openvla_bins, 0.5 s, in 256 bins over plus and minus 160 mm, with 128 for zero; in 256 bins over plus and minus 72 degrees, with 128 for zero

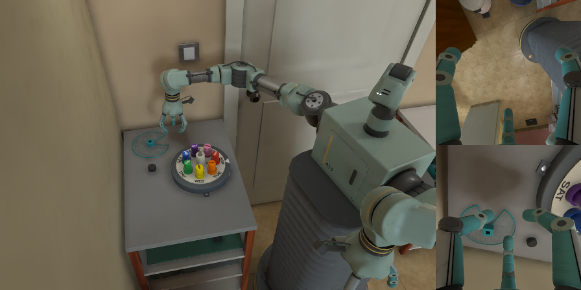R -194 -75 1501, -6 76 65, 6 65 -76, 50, tips 0 -33 146, 29 16 146, -28 16 146. L 281 280 725, 0 71 71, -41 -65 64, 142, tips 0 82 147, 71 -41 147, -71 -41 147. Base. Camera 1930, 0 -71 -71

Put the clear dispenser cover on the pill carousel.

113 139 156 133 124 118 89 128 128 128 128 128 128 128 128 128 128 128 128 128 128 128 255 128 128 128 128 128 128 128 128 128 128 128 128
